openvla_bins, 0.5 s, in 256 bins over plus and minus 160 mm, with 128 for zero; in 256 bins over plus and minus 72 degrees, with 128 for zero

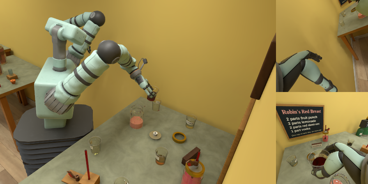R 78 0 1062, 63 58 52, 11 60 -79, 44, tips 13 11 104, 18 66 105, 3 68 105. L -400 -288 1431, -5 86 51, -98 6 -19, 81, tips 13 10 103, 18 -89 104, 3 -89 105. Camera 759, 5 -86 -51

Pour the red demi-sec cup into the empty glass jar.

46 140 151 139 119 149 92 128 128 128 128 128 128 128 128 128 128 128 128 128 128 128 255 128 128 128 128 128 128 128 128 128
